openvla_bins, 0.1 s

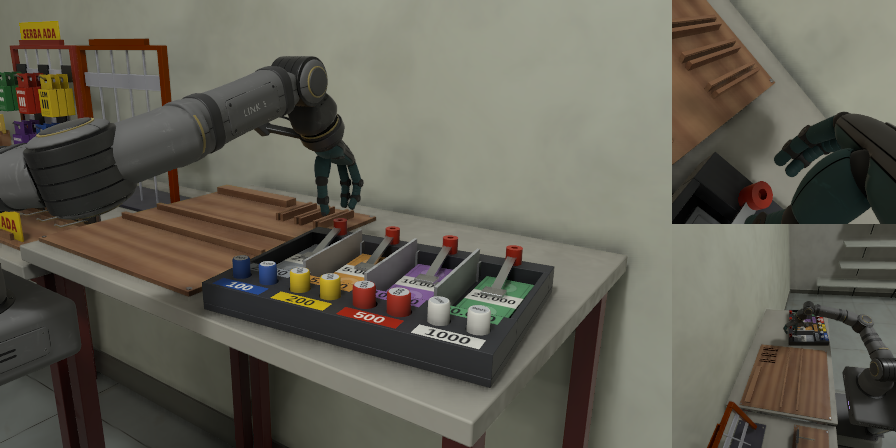R 0 -30 949, 0 97 25, 58 -20 79, 45, tips 13 11 105, 18 68 106, 3 69 106. Base. Camera 324, -1 -96 -29

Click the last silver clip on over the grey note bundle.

124 114 117 129 128 127 243 128 123 128 128 133 128 128 133 128 128 128 128
